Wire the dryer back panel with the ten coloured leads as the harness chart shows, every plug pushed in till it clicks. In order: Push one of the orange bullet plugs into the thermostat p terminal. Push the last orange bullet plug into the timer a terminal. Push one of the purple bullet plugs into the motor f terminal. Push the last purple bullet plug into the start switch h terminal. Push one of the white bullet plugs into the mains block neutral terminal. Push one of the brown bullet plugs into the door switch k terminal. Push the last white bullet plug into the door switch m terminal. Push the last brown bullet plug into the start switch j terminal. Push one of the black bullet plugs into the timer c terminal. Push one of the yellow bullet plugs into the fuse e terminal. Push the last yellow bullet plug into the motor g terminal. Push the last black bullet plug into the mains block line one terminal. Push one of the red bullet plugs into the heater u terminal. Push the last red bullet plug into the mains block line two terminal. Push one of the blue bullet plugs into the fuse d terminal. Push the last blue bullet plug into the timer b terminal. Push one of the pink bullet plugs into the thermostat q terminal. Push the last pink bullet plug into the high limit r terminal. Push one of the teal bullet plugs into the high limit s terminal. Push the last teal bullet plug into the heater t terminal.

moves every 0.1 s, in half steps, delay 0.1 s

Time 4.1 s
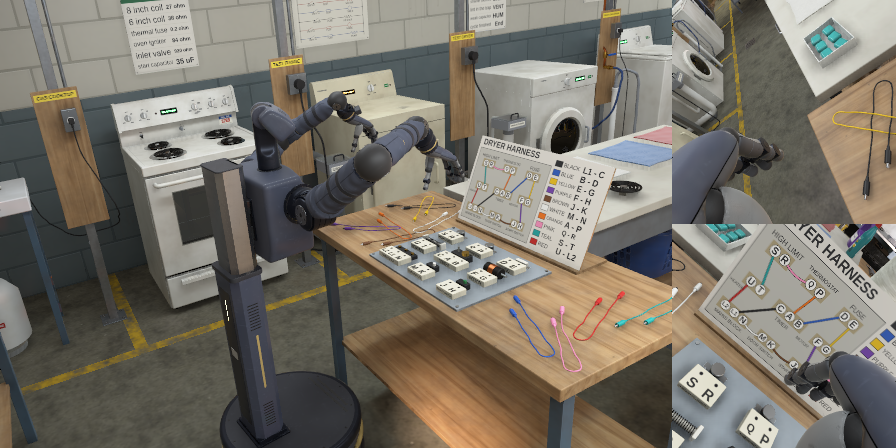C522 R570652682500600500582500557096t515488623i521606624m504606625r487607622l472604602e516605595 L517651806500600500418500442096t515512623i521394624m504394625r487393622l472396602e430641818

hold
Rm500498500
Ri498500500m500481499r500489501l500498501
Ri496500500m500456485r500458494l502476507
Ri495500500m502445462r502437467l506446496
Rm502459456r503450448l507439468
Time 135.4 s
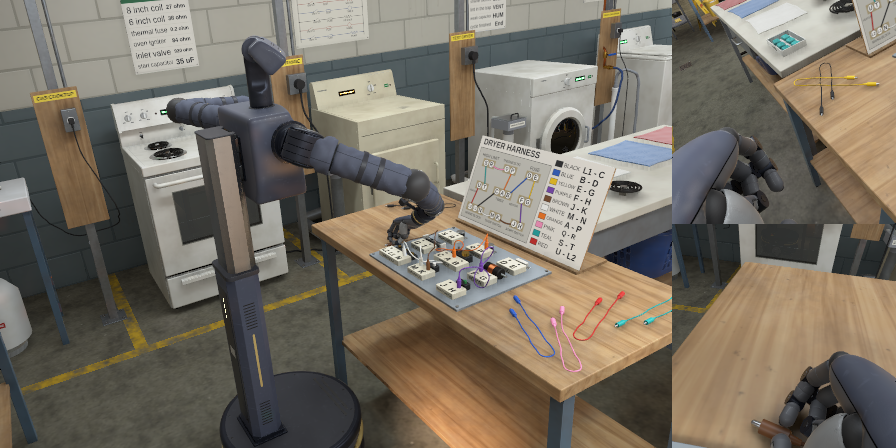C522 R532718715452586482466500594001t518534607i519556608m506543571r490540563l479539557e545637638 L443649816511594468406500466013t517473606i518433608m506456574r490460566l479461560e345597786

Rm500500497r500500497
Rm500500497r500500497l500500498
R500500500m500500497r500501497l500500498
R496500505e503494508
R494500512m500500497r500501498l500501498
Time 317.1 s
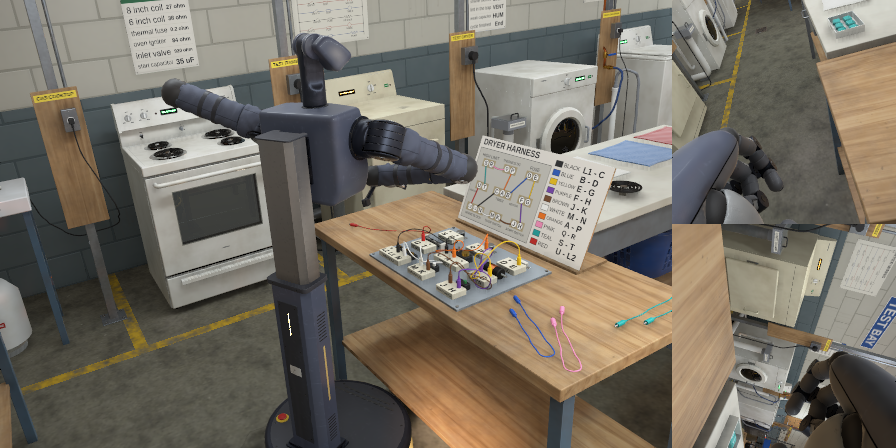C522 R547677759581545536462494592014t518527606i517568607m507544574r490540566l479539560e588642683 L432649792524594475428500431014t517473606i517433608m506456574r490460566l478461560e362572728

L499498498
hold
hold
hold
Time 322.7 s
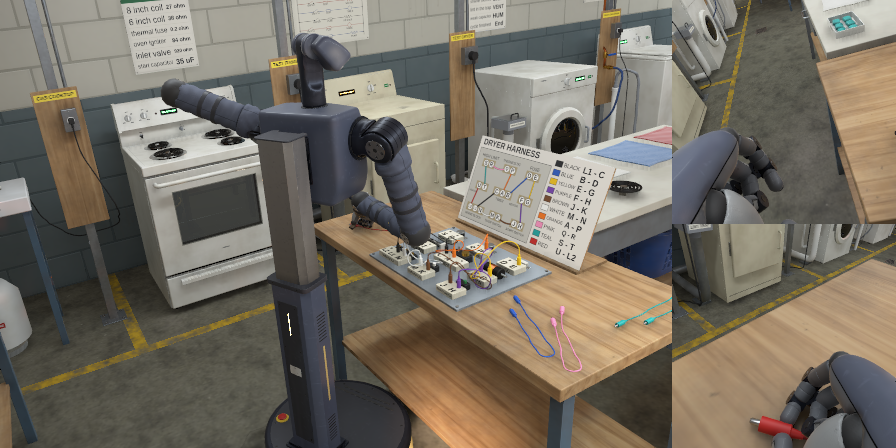C522 R500719765459586530558500581001t518534606i519556607m507544568r491540560l479540555e547683660 L432649792524594475428500431014t517473606i517433608m506456574r490460566l478461560e362572728

Rt501512494i502489494m500500497r499501498l500500498e531486519
Rt502518490i504483489m500501498e552476534
R501500502t502515492i503486491m500501498r500501498l500501498e558468542
Rt501511495i502490494m500501498r500501498e554462545
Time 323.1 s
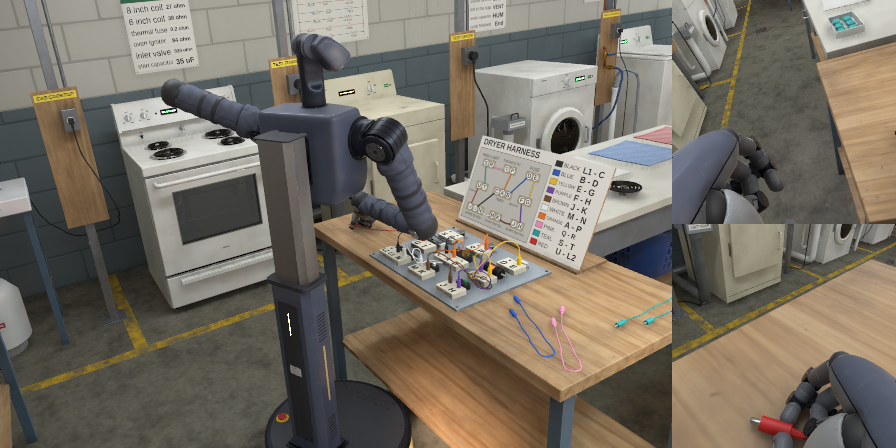C522 R500719765459586530558500581000t518535606i519556607m507545564r490541558l479541553e557678667 L432649792524594475428500431014t517473606i517433608m506456574r490460566l478461560e362572728

Rt501513494i502488493e549458548
R500500500500500500500t501509495i502491495m500500498r500501499l500501499e545456549
Rm500500499r500501499e539452551
R500498500e535452551
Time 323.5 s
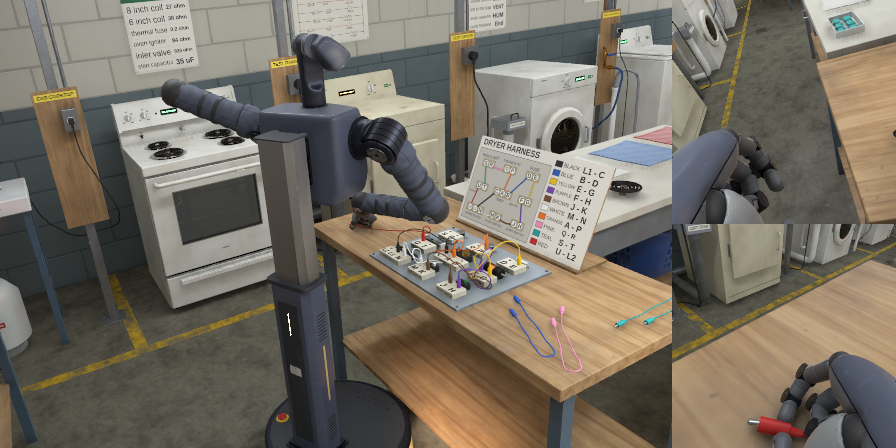C522 R500719765459586530558499581001t518535606i520556608m507545562r490542556l478542551e567668677 L432649792524594475428500431014t517473606i517433608m506456574r490460566l478461560e362572728

R500478500498502497500r499502499e522462541
R499450496495506494500e509474530
R505426476487514485500t502512494i502489493e501478529
R513416453478522474500t502514493i502487492e491480536
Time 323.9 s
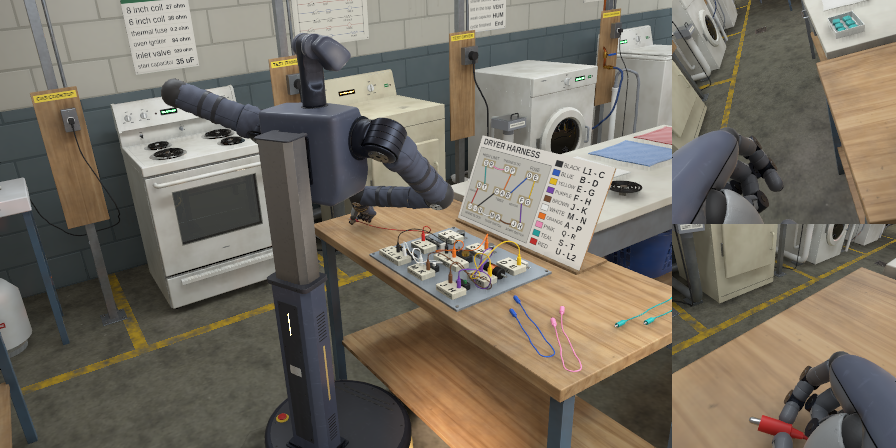C522 R502710762466590528563500578001t518535606i519556607m507545562r490543556l478542551e570662685 L432649792524594475427500431014t517473606i517433608m506456574r490460566l478461560e362572728

R517418438472528468500t502516491i503485490e478484541
R521430433469528471500t503518490i504483489e469490539
R516450447474522477500t502520488i504481487e473494532
R510466463481516484500t503521487i504480486e484478536
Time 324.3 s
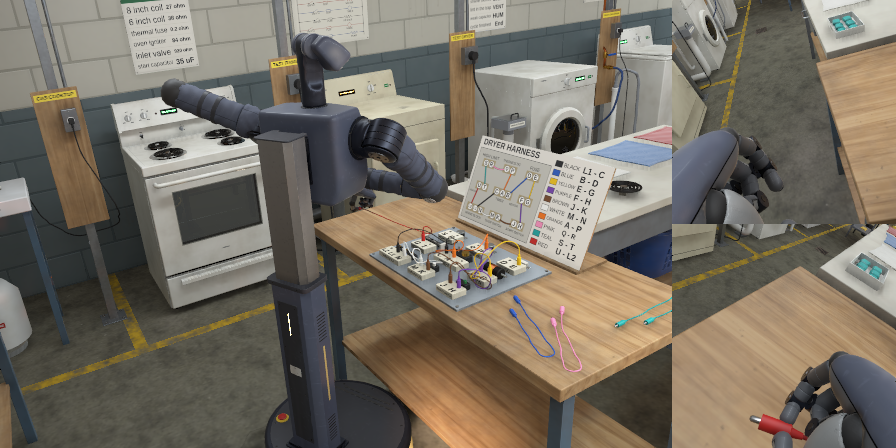C522 R507696749489598514577499564000t518535606i519556608m507545562r490543556l478542551e565659692 L432649792524594475427500431014t517473606i517433608m506456574r490460566l478461560e362572728

R504472475485512489500e502436560
R507474475486510491500e514378588
R513476473486512488500e508374580
R518468463478518484500e490374571
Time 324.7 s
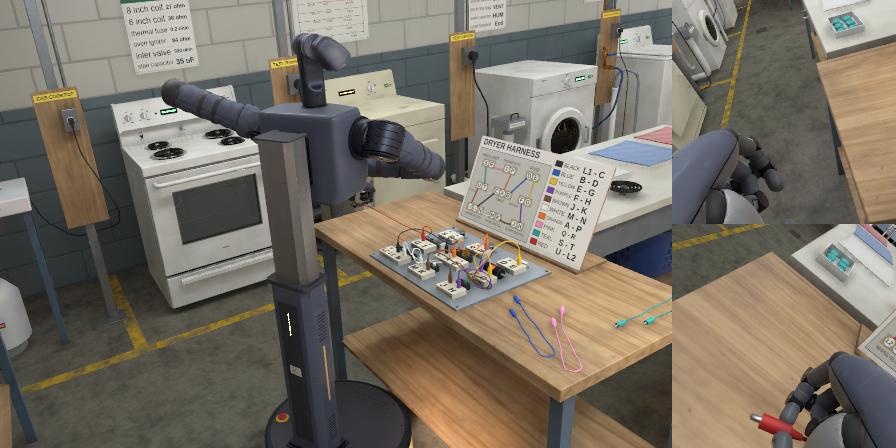C522 R509690743499600506582498557000t518536606i519556608m507545562r490543556l478542551e567639707 L432649792524594475428500431014t517473606i517433608m506456574r490460566l478461560e362572728

R519458447470524482500e476364566
R523456436463528480500e470376551
R525464432459530480500e473406532
R526474434458532483500e483434517
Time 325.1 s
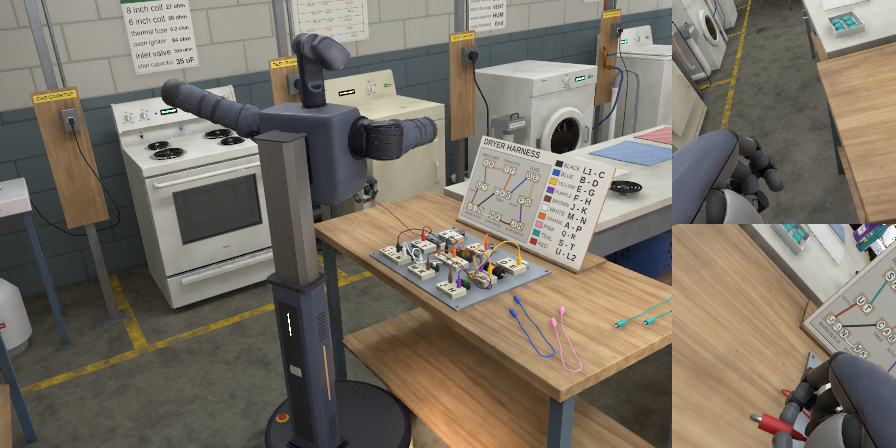C522 R515682729512597480591497540000t518536606i519556608m507545562r490543556l478542551e561614718 L432649792524594475428500431014t517473606i517433608m506456574r490460566l478461560e362572728

R528484436458532486500e487456509
R528492433456532487500e501476502
R528498433456532490500e508492497
R528506433455532493500e519506492
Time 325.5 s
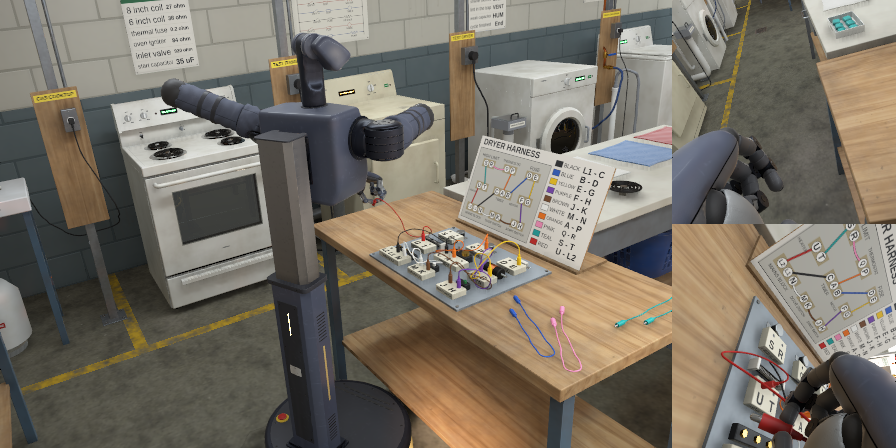C522 R522679713513585449598496518000t518536606i519556608m507545562r490543556l478542551e561607718 L432649792524594475428500431014t517473606i517433608m506456574r490460566l478461560e362572728

R529512435456532494500e525520487
R531522433456530497500e529536482
R531534433457530502500e534548475
R528550443460530502500t502519488i504482487
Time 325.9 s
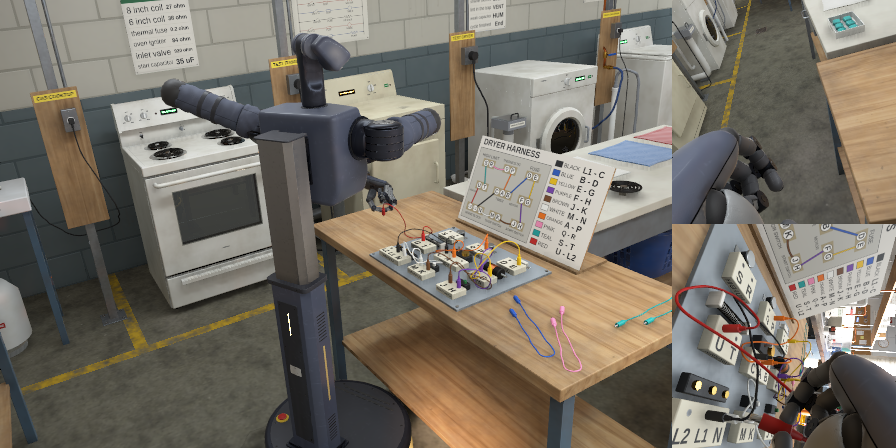C522 R528683698500563423600496496000t518536606i519556608m507545562r490543556l478542551e568614714 L432649792524594475428500431014t517473606i517433608m506456574r490460566l478461560e362572728

R521568458465526503500t502514491i503486490l500500499e516562478
R512572476475518503500t501510495i502490494m500501499r500501499e501560484
R506564491484510502500r500500499e493556487
R502544499493506500500t501512493i502488492
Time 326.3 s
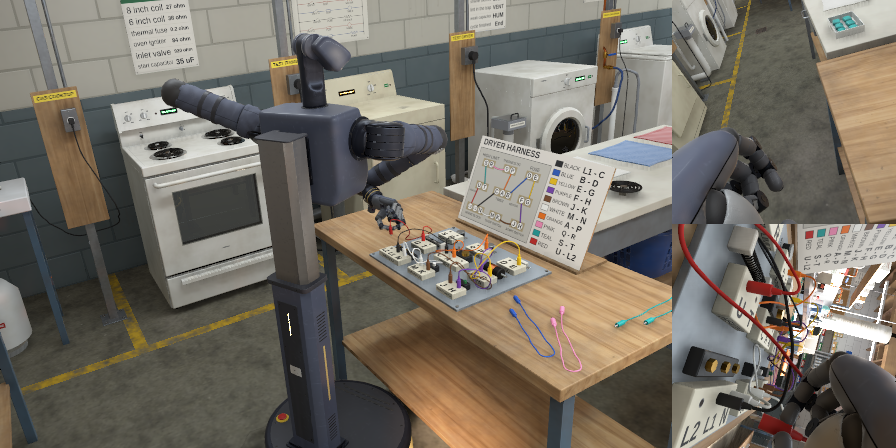C522 R531697691486546412598495482001t518535606i519556608m507546561r490544555l478542550e569628710 L432648792524594475428500431014t517473606i517433608m506456574r490460566l478461560e362572728

Rt502515491i503486490m500499501r500500501l500500501
Rt502514492i502487491
Rt501509495i500491494r500501500
Rl501500500
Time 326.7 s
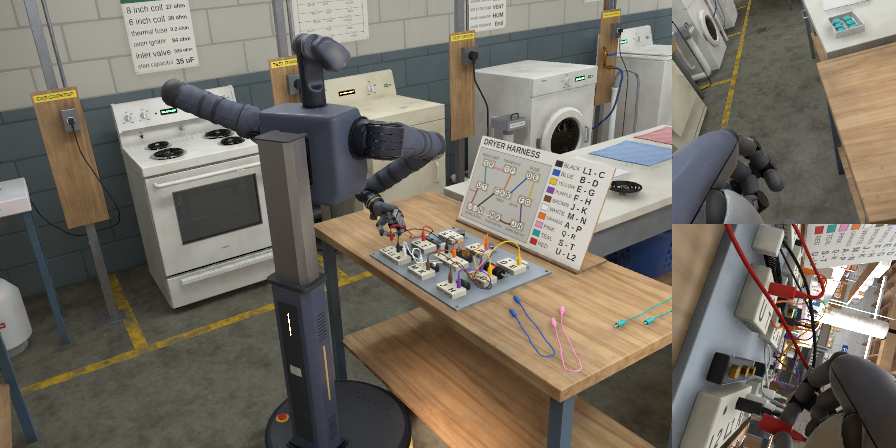C522 R531699691485546412598495481000t518535606i519556608m507545562r490544556l477542551e568629710 L432649792524594475428500431014t517473606i517433608m506456574r490460566l478461560e362572728

R500500500r500500499
R500506500500500503500t501510495i502490494r500499500
R499512498501500504500
R499516498501500504500
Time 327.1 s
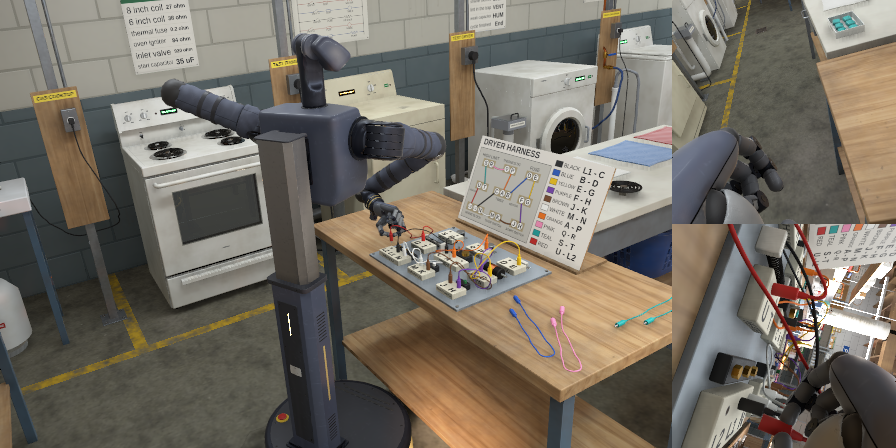C522 R530700691485546412598497481000t518535606i519556608m507545562r490543555l478542551e569630710 L432649792524594475428500431014t517473606i517433608m506456574r490460566l478461560e362572728

R499518498501500504500
R499514498
hold
hold
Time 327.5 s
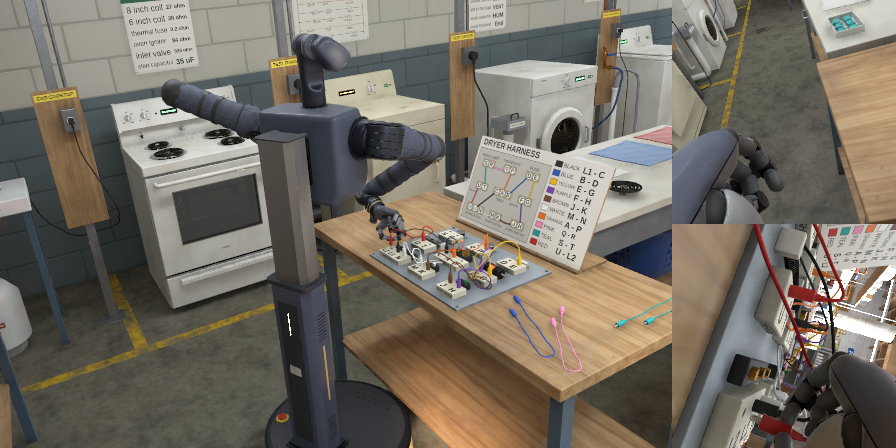C522 R530703691484545412598499481000t518535606i519556608m507545562r490543556l478542551e568632709 L432649792524594475428500431014t517473606i517433608m506456574r490460566l478461560e362572728

R500502500
R503506500500498497500
R502508499
R500508500e501516492
R500506500
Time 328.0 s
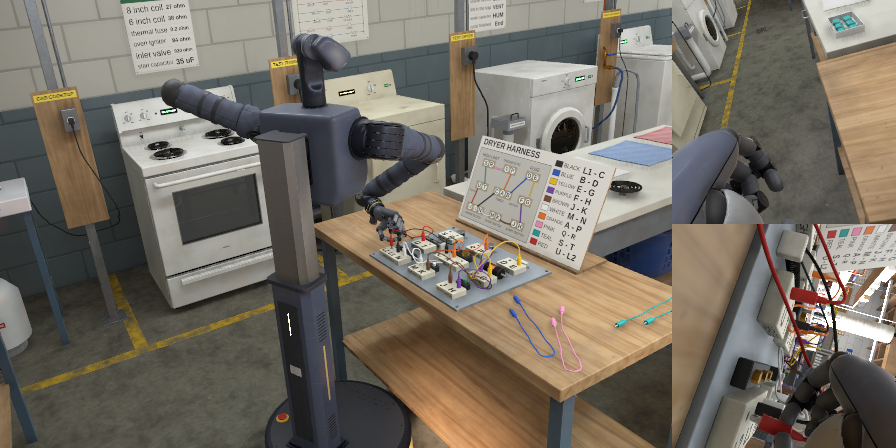C522 R530704691485546412598498482000t518535606i519556608m507545562r490543556l478542551e568634709 L432649792524594475428500431014t517473606i517433608m506456574r490460566l478461560e362572728

R500506500
R500506500
Rt502513493i503488492
R500502500t502515492i503486491
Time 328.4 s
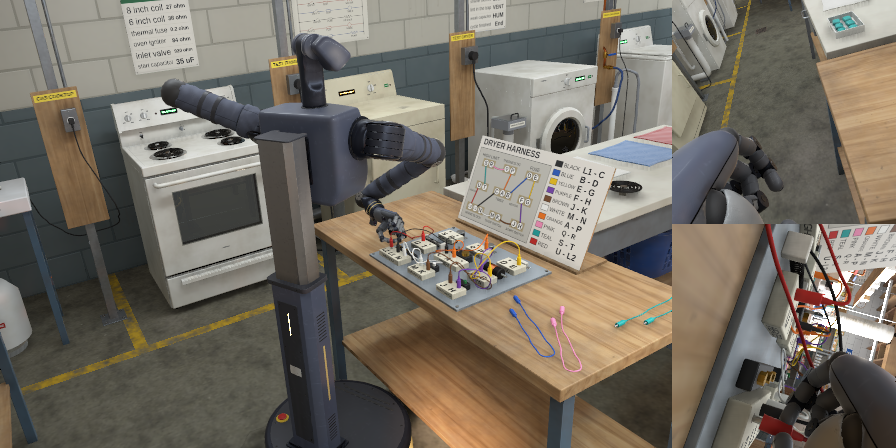C522 R530705691485546412598497482000t517535606i519556608m507545562r490543556l478542551e568635708 L432649792524594475428500431014t517473606i517433608m506456574r490460566l478461560e362572728

Rt503518490i504484489
Rt503521487i504481486
R501502502t504523485i505479484
R500504503
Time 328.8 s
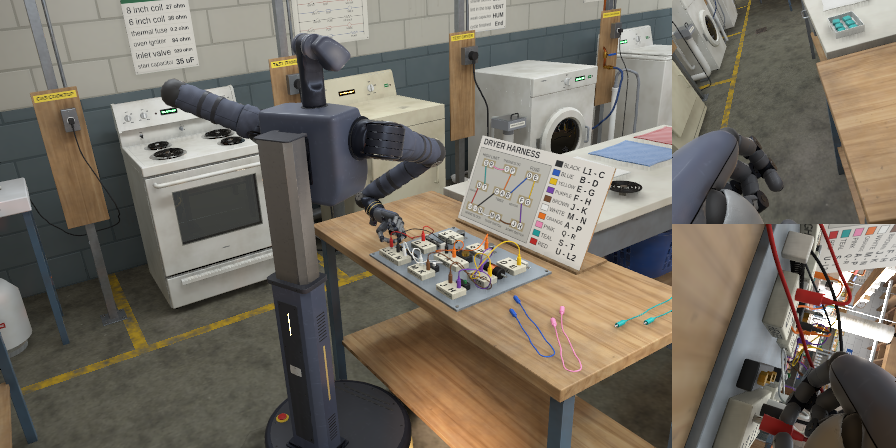C522 R530705691485546412598498482000t517535606i519556608m507545562r490543556l478542551e568635708 L432649792524594475427500431014t517473606i517433608m506456574r490460566l478461560e362572728

R501506504
R501506504
R501508504
R501508504
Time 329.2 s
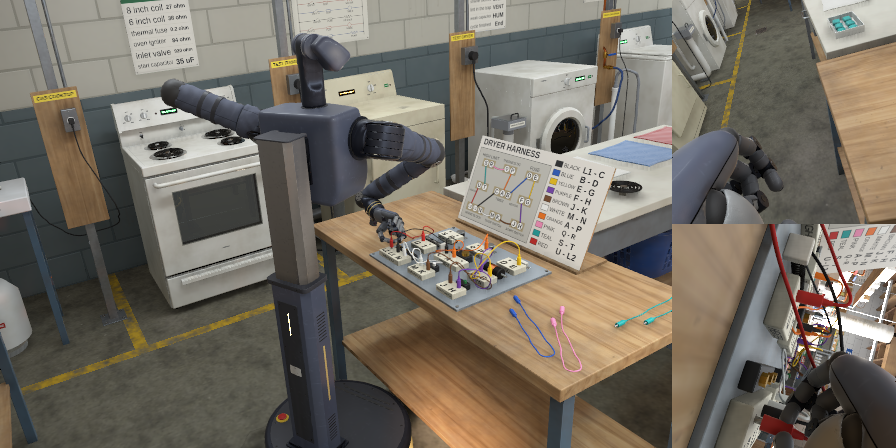C522 R530706692485546412598497482000t517536606i519556608m507545562r490543556l478542551e567635709 L432649792524594475427500431014t517473606i517433608m506456574r490460566l478461560e362572728

R499510506
R498510504
R500512503
R498514501e498516494
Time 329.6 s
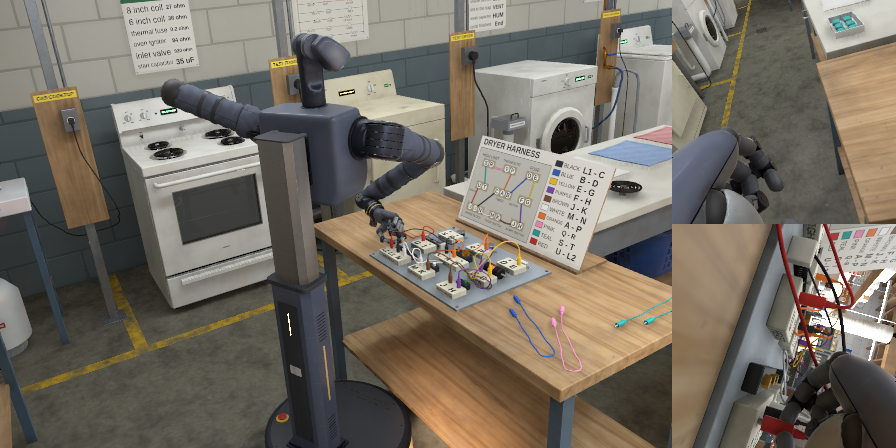C522 R531706692485545412598497482000t516536605i518557608m507545562r490543556l478542551e567636709 L432648791524594475427500431014t517473606i517433608m506456574r490460566l478461560e362572728

R498516501
R498514504
R498516501
R498518501
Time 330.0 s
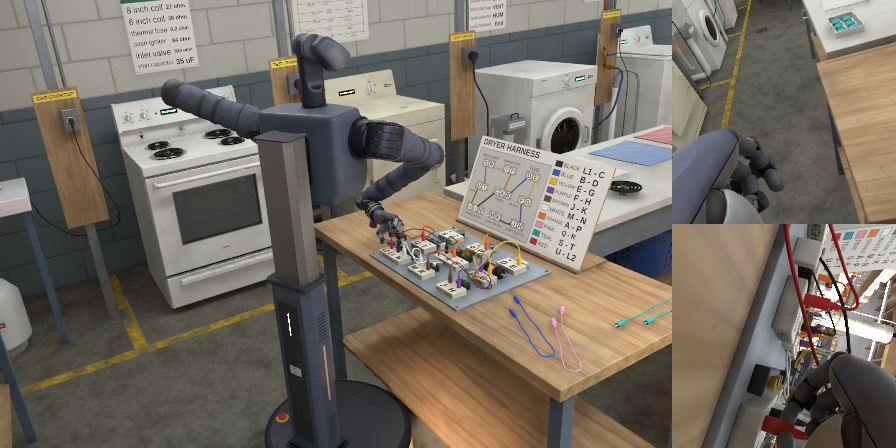C522 R530708692485545412598497482000t515537605i518557608m507545562r490543556l478542551e566637708 L432648791524594475427500431014t517473606i517433608m506456574r490460566l478461560e362572728

hold
hold
hold
R500510500t504511494i503487492
R500506500t501500500i500499500
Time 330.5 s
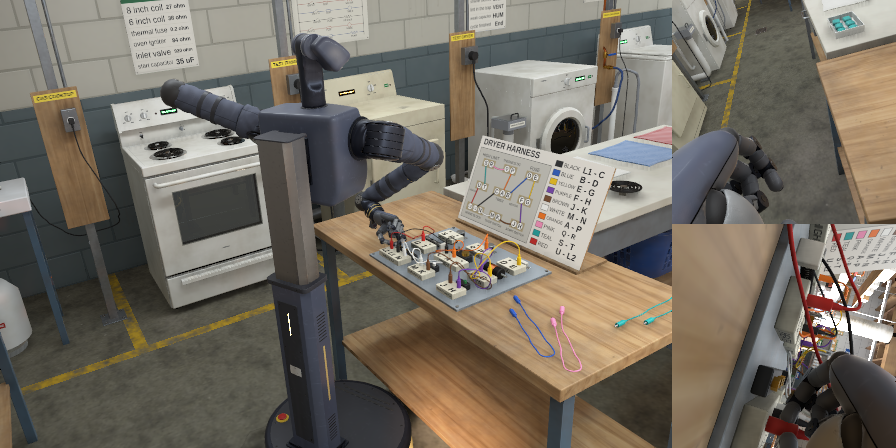C522 R530708692486546412598497482000t514537605i518557608m507545562r490543556l478542551e566638708 L432649791524594475428500431014t517473606i517433608m506456574r490460566l478461560e362572728

R500502500t500498500i500501500
R500500500t500497501i500503500
R500498497t500496500i500503500
R500496497t501492501i499509499m500499503r500499502l500499501
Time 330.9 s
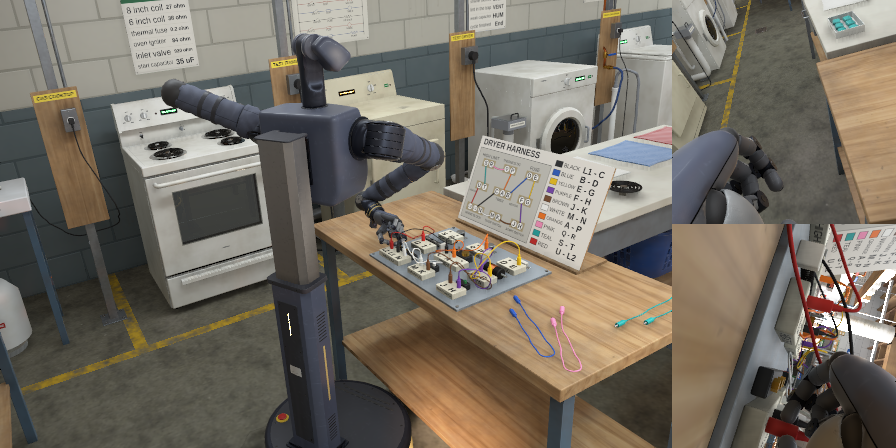C522 R530708692485546412598498482004t514533605i518560609m507545562r490543556l478542551e567637708 L432649792524594475428500431014t517473606i517433608m506456574r490460566l478461560e362572728

R499494498t502493500m500499507r500496504l501497503
R500494500t502496501i499505500m500498507r500499505l500499504
Rt502499501i500501500m499500506r500499503l500499503
Rm499500505r500501505l501499506
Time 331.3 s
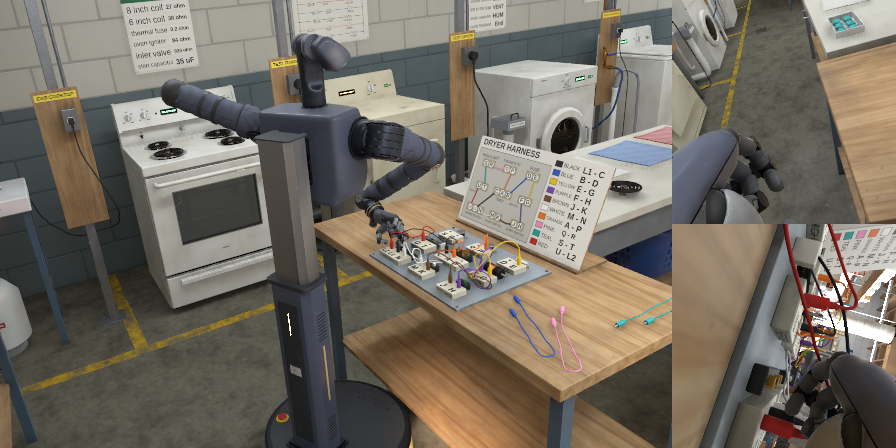C522 R530707692485546412598498482013t516527606i517567608m507543570r490541560l478540554e567637708 L432649792524594475428500431014t517473606i517433608m506456574r490460566l478461560e362572728

Rt501500500
hold
R501496502m500500501r500500502
R503478510e501474512
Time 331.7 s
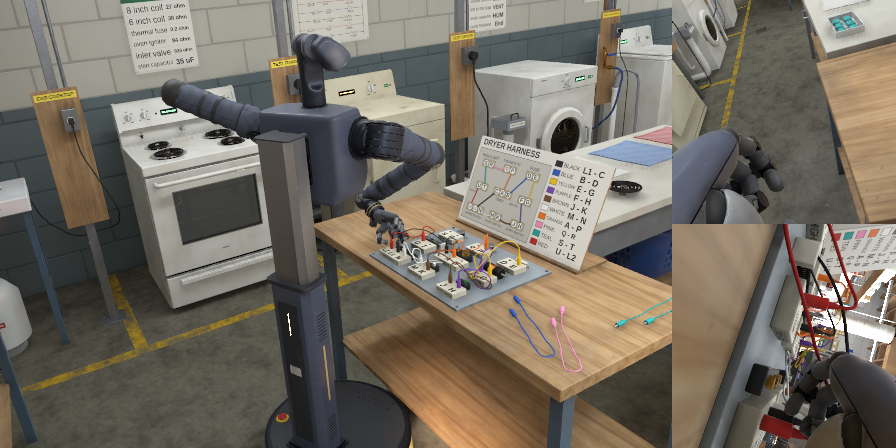C522 R530707692485546412598498482013t517527606i517567608m506543573r490541565l479539559e567637708 L432649792524594475428500431014t517473606i517433608m506456574r490460566l478461560e362572728

R507454517r500499501e506450518
R521430505509500499500r500499501
R537418483518496497500e554404493
R554428449526494496500e562392480
